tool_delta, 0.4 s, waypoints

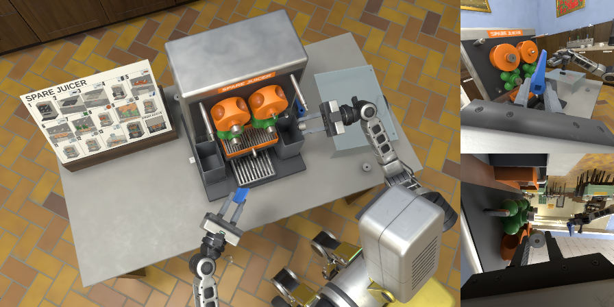R 233 1125 484, -97 2 -25, 25 27 -93, 31. L 16 1080 233, 46 0 89, 82 38 -43, 26. Base. Camera 1430, 0 95 33, 100 0 0

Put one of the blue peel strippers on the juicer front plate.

R486505515521515413490 L500500500500500500475
